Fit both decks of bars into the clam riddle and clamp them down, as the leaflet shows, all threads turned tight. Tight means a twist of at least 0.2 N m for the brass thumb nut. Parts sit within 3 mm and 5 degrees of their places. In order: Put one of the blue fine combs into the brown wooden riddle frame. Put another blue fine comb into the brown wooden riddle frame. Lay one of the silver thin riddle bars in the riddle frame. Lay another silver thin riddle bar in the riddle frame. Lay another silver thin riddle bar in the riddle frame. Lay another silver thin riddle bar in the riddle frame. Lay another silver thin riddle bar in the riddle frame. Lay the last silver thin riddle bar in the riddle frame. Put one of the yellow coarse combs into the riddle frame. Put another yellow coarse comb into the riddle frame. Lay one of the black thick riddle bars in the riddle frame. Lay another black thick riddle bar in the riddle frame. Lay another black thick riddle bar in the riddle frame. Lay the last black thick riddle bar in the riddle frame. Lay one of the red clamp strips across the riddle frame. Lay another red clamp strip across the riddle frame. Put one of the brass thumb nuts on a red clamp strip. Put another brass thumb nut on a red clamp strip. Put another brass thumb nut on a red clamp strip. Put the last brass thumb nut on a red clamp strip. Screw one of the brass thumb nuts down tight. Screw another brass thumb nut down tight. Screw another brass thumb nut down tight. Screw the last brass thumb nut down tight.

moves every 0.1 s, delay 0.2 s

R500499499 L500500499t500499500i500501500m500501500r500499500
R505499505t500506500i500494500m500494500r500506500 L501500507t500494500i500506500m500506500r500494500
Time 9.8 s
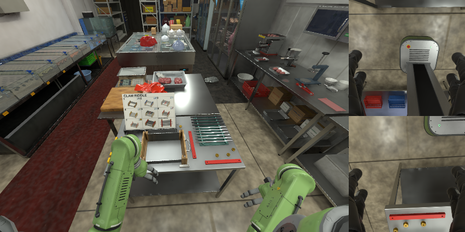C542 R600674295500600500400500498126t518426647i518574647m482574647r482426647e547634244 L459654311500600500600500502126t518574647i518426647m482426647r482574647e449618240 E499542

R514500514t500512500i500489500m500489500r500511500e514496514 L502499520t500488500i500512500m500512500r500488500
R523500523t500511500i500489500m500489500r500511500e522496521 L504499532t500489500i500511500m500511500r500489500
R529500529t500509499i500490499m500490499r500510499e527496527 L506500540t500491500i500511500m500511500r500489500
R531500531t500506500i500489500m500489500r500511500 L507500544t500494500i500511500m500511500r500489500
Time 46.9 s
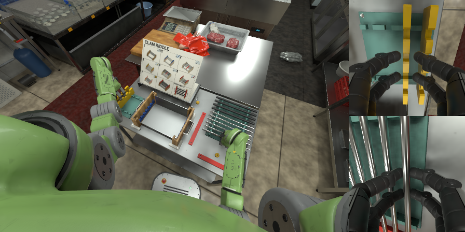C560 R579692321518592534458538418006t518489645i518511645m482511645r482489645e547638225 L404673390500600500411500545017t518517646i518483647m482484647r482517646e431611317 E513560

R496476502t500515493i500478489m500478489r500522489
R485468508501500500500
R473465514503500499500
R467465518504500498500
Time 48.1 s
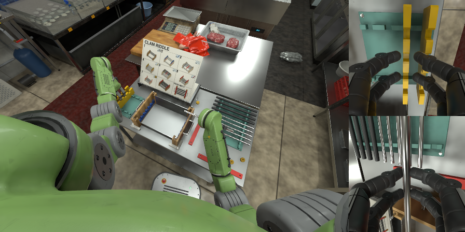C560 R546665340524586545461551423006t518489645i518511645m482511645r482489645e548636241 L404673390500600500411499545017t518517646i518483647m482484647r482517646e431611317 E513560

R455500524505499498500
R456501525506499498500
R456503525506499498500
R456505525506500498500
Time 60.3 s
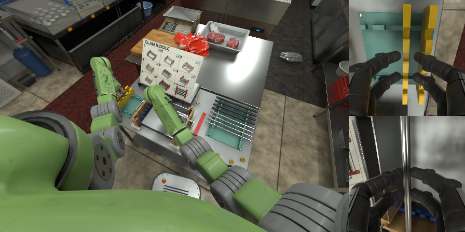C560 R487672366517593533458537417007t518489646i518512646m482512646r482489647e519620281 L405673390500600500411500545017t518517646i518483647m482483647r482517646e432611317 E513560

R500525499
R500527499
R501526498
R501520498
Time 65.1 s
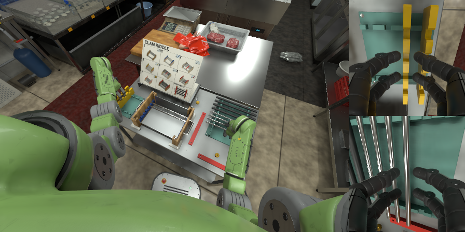C560 R584683331517593533458537417018t518483647i518517646m482517646r482483647e551639238 L404673390500600500411500545017t518517646i518483647m482483647r482517646e431611317 E513560

R504520506500499500500
R504517506
R503510503
hold
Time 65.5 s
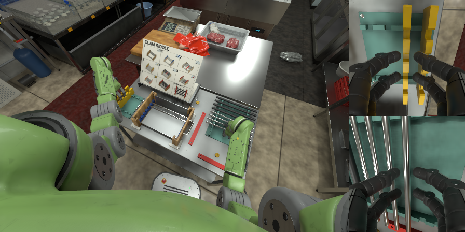C560 R585689334517593533458537417018t518483647i518517646m482517646r482483647e551639240 L404673390500600500411500545017t518517646i518483647m482483647r482517646e431611317 E513560

R500500498
hold
Rt500503500i500498500m500498500r500503500
Rt500505500i500495500m500496500r500505500
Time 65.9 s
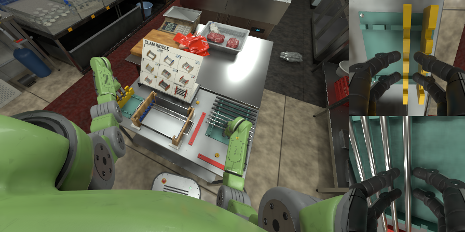C560 R585691335517593533459537417018t518483647i518517646m482517646r482483647e552640240 L404673390500600500411500545017t518517646i518483647m482483647r482517646e431611317 E513560

Rt500505500m500496500r500505500
Rt500502499i500496499m500496499r500505498
Rt500508496i500488495m500488495r500513494
Rt500512494i500481491m500482491r500519491
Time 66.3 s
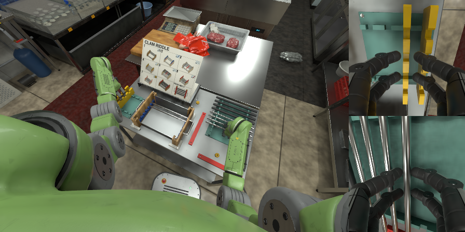C560 R585691335517593533459537417010t518488647i518513647m482513647r482487647e552640240 L404673390500600500411500545017t518517646i518483647m482483647r482517646e431611317 E513560

Rt500512494i500481491m500481491r500519491
Rt500514494i500480490m500480490r500521489
Ri500479490m500479490r500522489
Rt500515493i500478489r500523488
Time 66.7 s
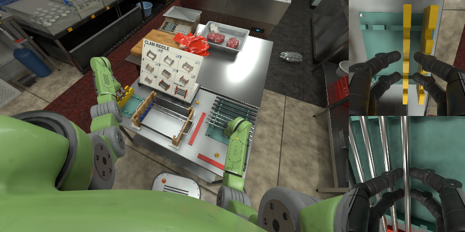C560 R585692335517593533459537417006t518489645i518511645m482511645r482489646e552640240 L404673390500600500411500545017t518517646i518483647m482483647r482517646e431611317 E513560

Rr500522489
R500497499t500514493i500479490
R498486499
R494475500t500513494i500480490m500480491r500521490
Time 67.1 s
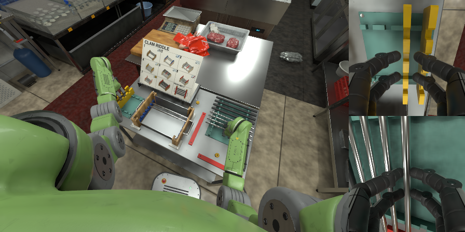C560 R585691335517593533459537417006t518489645i518511645m482511645r482489646e552640240 L404673390500600500411500545017t518517646i518483647m482483647r482517646e431611317 E513560

R482468504
R468465507
R461466509
R459468510
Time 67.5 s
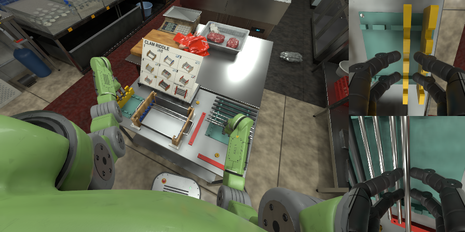C560 R581682335517593534459538417006t518489645i518511645m482511645r482489646e551638241 L404673390500600500411500545017t518517646i518483647m482483647r482517646e431611317 E513560

R456473511
R452479511i500481491m500481491r500520490
R450486511e492491517 Le500500501
R450490511
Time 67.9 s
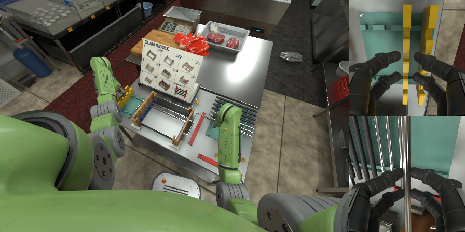C560 R561668341517593534459538417006t518489645i518511645m482511645r482489646e550635247 L404673390500600500411500545017t518517646i518483647m482483647r482517646e431611317 E513560

R450494511r500520491
R449495512
R449497512
R449498511
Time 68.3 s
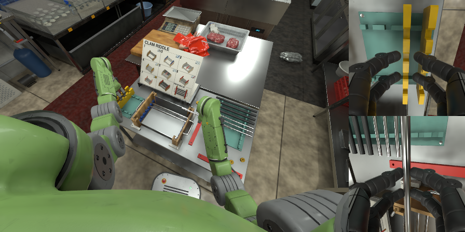C560 R542665345518593533459538417006t518489645i518511645m482511645r482489646e546633253 L404673390500600500411500545017t518517646i518483647m482483647r482517646e431612317 E513560

R449500511
R449501511501500501500
R449503511
R449504512
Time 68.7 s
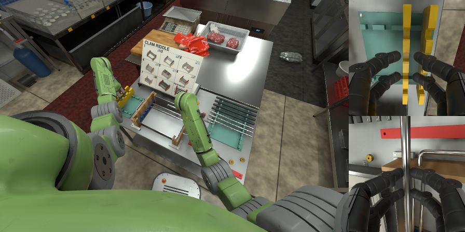C560 R516665351518593533459538417006t518489645i518511645m482511645r482489646e535629265 L404673390500600500411500545017t518517646i518483647m482483647r482517646e432612317 E513560

R450505512500500501500
R452505511
R460504508t500512495i500482492m500482492r500519491
R472502505
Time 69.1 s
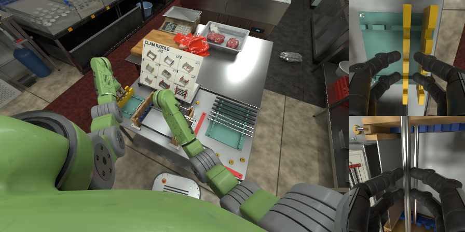C560 R497667356518593533458538417006t518489645i518511645m482511645r482489646e526625272 L404673390500600501411499545017t518517646i518483647m482483647r482517646e432612317 E513560

R486500502
R497499500
Ri500483492m500483492r500518491
Rt500511495i500484493m500484493r500517492
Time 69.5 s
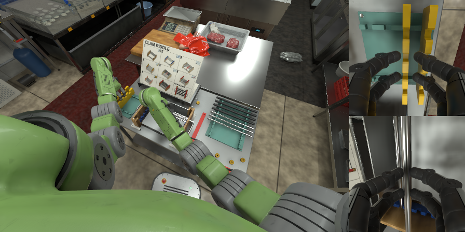C560 R484668359518593533458537417006t518489646i518511645m482511645r482489646e519621277 L405673390500600500411500545017t518517646i518483647m482483647r482517646e432612317 E513560

hold
hold
R501506499e500507501 Le499503502
R501513499
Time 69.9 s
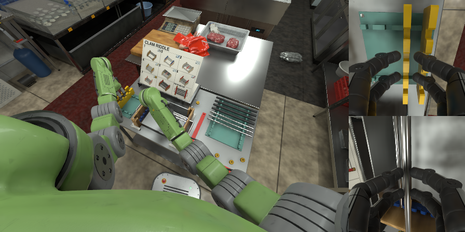C560 R483668359517593533458537417006t518489646i518511646m482511645r482489646e518621277 L405673390500600500411500545017t518517646i518483647m482483647r482517646e432612317 E513560

R502515499
R501514499
R501520498
R501524498
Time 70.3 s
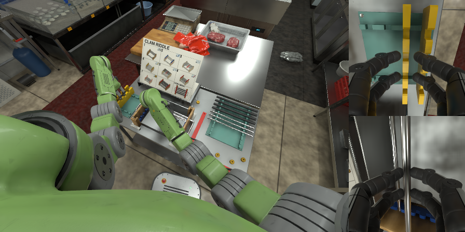C560 R484671359517593533458537417006t518489646i518511646m482511645r482489646e519622277 L405671390500600501411499545017t518517646i518483647m482483647r482517646e432611317 E513560

R501526498
R501526499
R500521499
R500513498
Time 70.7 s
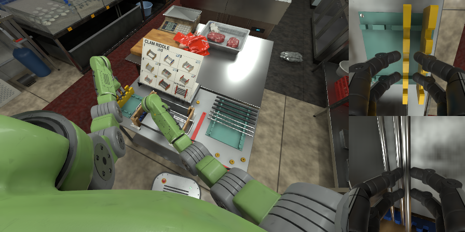C560 R484682359518593533458537417006t518489646i518511646m482511645r482489646e519624276 L405671390500600501411500545017t518517646i518483647m482483647r482517646e432612317 E513560

R501506498
hold
hold
hold
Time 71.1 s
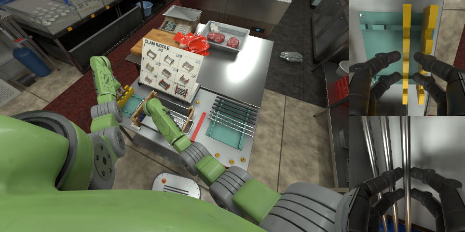C560 R484689359517593533458537417006t518489646i518511646m482511645r482489646e519625276 L405671390500600500411500545017t518517646i518483647m482483647r482517646e432612317 E513560

Rt500505498i500492497m500492497r500508497
Rt500499500i500499500m500499500r500501500
Ri500501500m500501500r500499500
Rt500499500i500502500m500501500r500499500
Rt500499500i500502500m500502500r500498500
Rt500498500
hold
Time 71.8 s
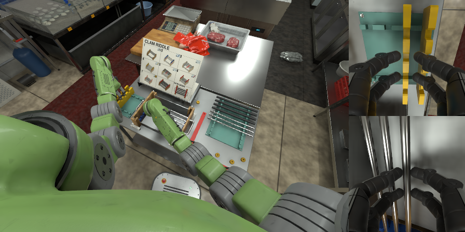C560 R484689359517593533458537417011t518487646i518514646m482514646r482487647e519625276 L405671390500600500411500545017t518517646i518483647m482483647r482517646e432611317 E513560

hold
Rt500499500i500501500m500501500r500498500
Rt500499500i500502500m500502500
R501493497t500498500
R502482494
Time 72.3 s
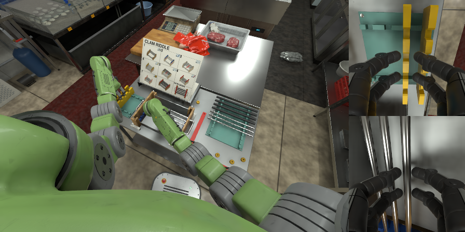C560 R484689359517593533458537417014t518485646i518515646m482515646r482485647e519625276 L405671390500600500411500545017t518517646i518483647m482483647r482517646e432611317 E513560

R512474492r500499500
R529472490
R542471490
R547471491
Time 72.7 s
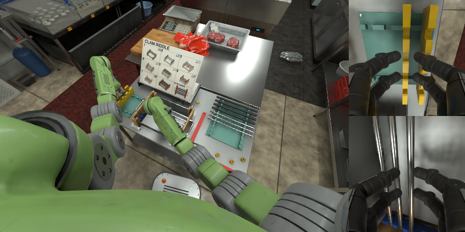C560 R489679356517593534458538417017t518483646i518516646m482517646r482484647e524627272 L405672390500600500411500545017t518517646i518483647m482483647r482517646e432611317 E513560

R549472491
R549474490
R550479490
R552486490
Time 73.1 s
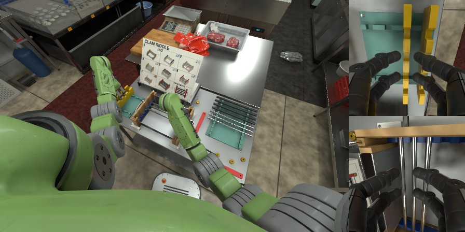C560 R507668353516593534458537417017t518483646i518516646m482517646r482483647e531630267 L404671390500600500411500545017t518517646i518483647m482483647r482517646e432611317 E513560

R554494490
R555503489
R555510489
R554513489
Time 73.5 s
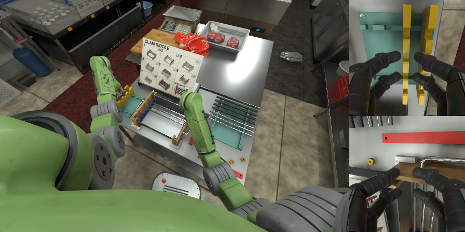C560 R529664349516593534458537417017t518483646i518516646m482517646r482483647e541632260 L404671390500600500411500545017t518517646i518483647m482483647r482517646e432611317 E513560

R552515489
R552516489
R552516490
R552516490
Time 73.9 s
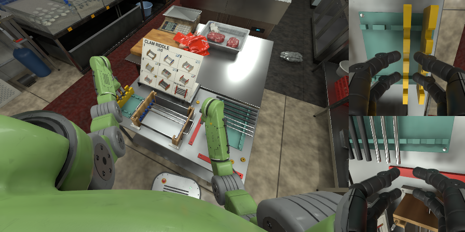C560 R554671344516593533458537417017t518483646i518516646m482517646r482483647e549636250 L404671390500600500411500545017t518517646i518483647m482483647r482517646e431611317 E513560

R552516489
R551516489
R546514490
R537510492
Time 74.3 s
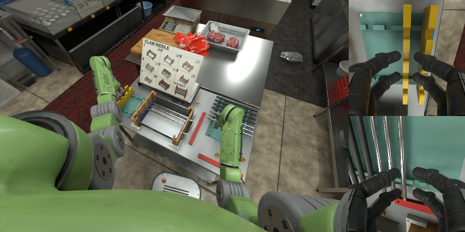C560 R577678340516593533458537417017t518483646i518516646m482517646r482483647e552638246 L404671390500600500411500545017t518517646i518483647m482483647r482517646e431611317 E513560

R523506494
R510503497
hold
hold
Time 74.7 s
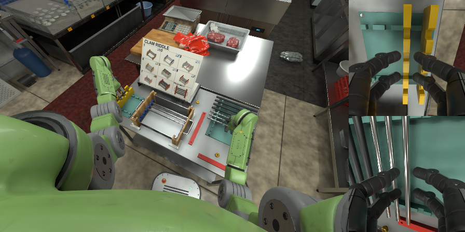C560 R587681338517593533458537417017t518483646i518516646m482517646r482483647e553638245 L404671390500600500411500545017t518517646i518483647m482483647r482517646e431611317 E513560

hold
hold
R502509502
R503518505
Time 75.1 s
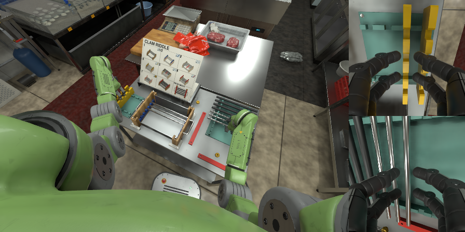C560 R587681338517593533458537417017t518483646i518516646m482517646r482483647e553638245 L404671390500600500411500545017t518517646i518483647m482483647r482517646e431611317 E513560

R504520506
R504517505
R503510502
hold
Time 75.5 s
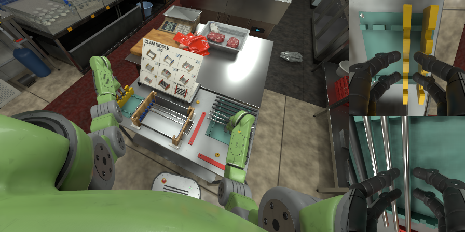C560 R588689341517593533458537417017t518483646i518516646m482517646r482483647e554639247 L404671390500600500411500545017t518517646i518483647m482483647r482517646e431611317 E513560

hold
hold
Rt500502501i500498501m500498501r500503500
Rt500504501i500496501m500496501r500505500
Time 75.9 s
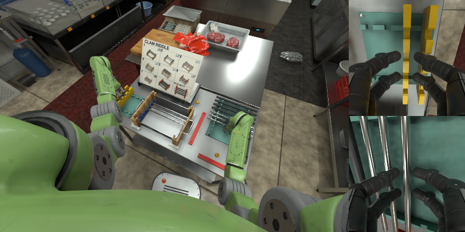C560 R589690341517593533458537417017t518483646i518516646m482517646r482483647e554639247 L404671390500600501411500545017t518517646i518483647m482483647r482517646e431611317 E513560

Rt500505500i500495500m500496500r500505500
Rt500504498i500494498m500494498r500506498
Rt500509496i500487494m500487494r500513494
Ri500488495m500488495r500512495
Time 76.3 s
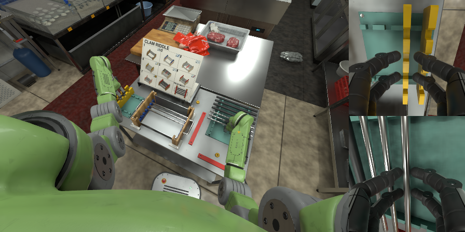C560 R589690341517593533458537417010t518487647i518513647m482513647r482487647e554639247 L404671390500600500411500545017t518517646i518483647m482483647r482517646e431611317 E513560

Rt500510496i500484493m500485494r500516493
Rt500512495i500481492m500482492r500519491
hold
R500497499i500483492
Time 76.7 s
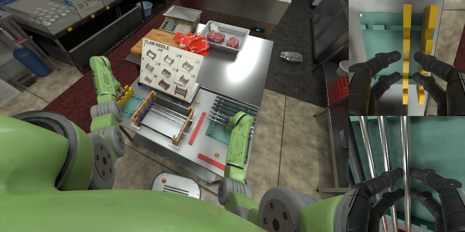C560 R589690341517593533458537417007t518489646i518511646m482511646r482489646e554639247 L404671390500600500411500545017t518517646i518483647m482483647r482517646e431611317 E513560

R498486499m500484493r500518492
R493474500
R479465502t500511496i500484493m500485494r500516493
R466462502t500510496i500485493
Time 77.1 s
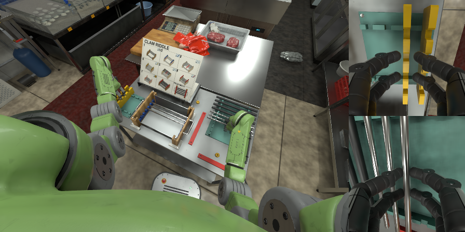C560 R588686341517593533458538417006t518489646i518511646m482511646r482489646e554639247 L404671390500600500411500545017t518517646i518483647m482483647r482517646e431611317 E513560

R460461503
R457463504t500509496i500486494m500486494r500515494
R455467505i500487495m500487495r500514494
R452474505t500508496i500488495m500488495r500513494
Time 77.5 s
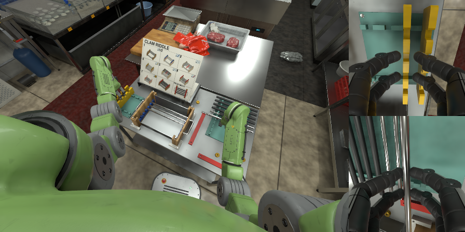C560 R573670343518593534458538418006t518489646i518511646m482511646r482489646e552637248 L404671390500600500411500545017t518517646i518483647m482483647r482517646e431611317 E513560

R448484505m500489496r500513495
R445491505t500508497i500489495r500512495
R445498504i500488495m500488495r500513495
R445502504t500509496i500487494r500514494
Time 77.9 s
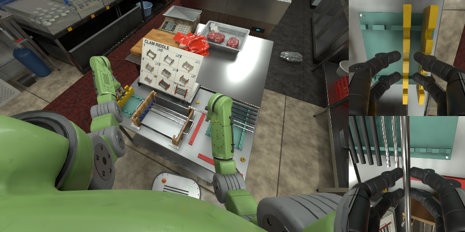C560 R552661345518593533458538417007t518488646i518511646m482512646r482489646e549633253 L404671390500600500411500545017t518517646i518483647m482483647r482517646e431611317 E513560

R445504505
R445504505t500508497i500489495r500512495
R446504504
R446504504
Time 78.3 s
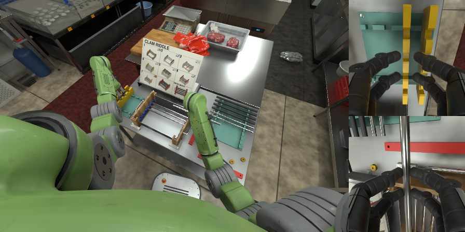C560 R527662348518593533458538417007t518489646i518511646m482512646r482489646e542632258 L404671390500600501411499545017t518517646i518483647m482483647r482517646e432611317 E513560

R446504505m500489496
R445503505t500507497i500489496m500490496r500511495
R445503504i500490496
R447503504
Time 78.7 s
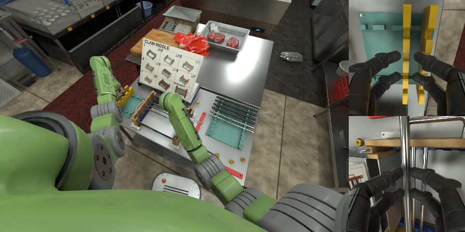C560 R501665350518593533458538417007t518488646i518511646m482512646r482489646e529628267 L404671390500600501411499545017t518517646i518483647m482483647r482517646e432611317 E513560

R457503504r500510496
R469502503
R484500501
R496499499t500506497m500491496
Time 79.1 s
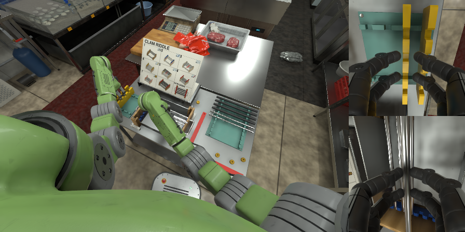C560 R483666352518593533458538417007t518488646i518512646m482512646r482489646e521624272 L405672390500600501411500545017t518517646i518483647m482483647r482517646e432612317 E513560

Ri500491496
hold
Rt500508497i500489496m500489496r500512495
Rt500509496i500487494m500487494r500514493
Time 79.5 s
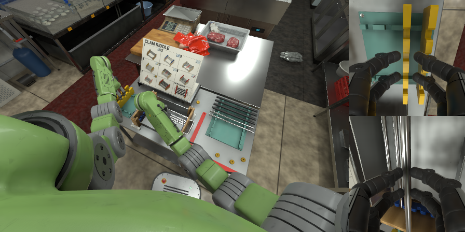C560 R480667352517593533458537417007t518488646i518511646m482512646r482489646e518623273 L405671390500600500411500545017t518517646i518483647m482483647r482517646e432612317 E513560

R501503499t500510496i500486494m500486494r500515493
R501510499
R502514499
R502513499
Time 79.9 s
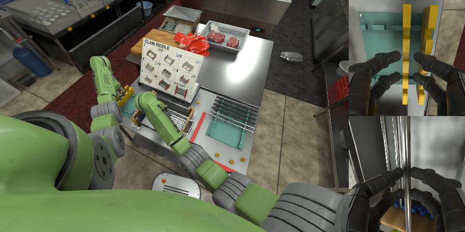C560 R480669352517593533458537417007t518489646i518511646m482512646r482489646e518624273 L405672390500600500411500545017t518517646i518483647m482483647r482517646e432611317 E513560

R501516499
R500522499
R501527498
R501528499501500501500
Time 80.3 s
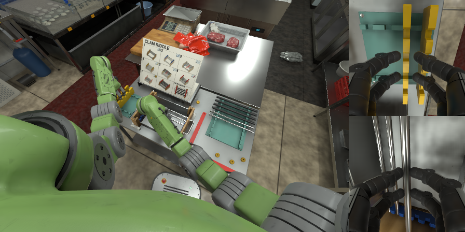C560 R480675353517593533458537417007t518489646i518511646m482512646r482489646e519625273 L405671390500600500411500545017t518517646i518483647m482483647r482517646e432612317 E513560

R501524499
R501517498
R501509498
hold
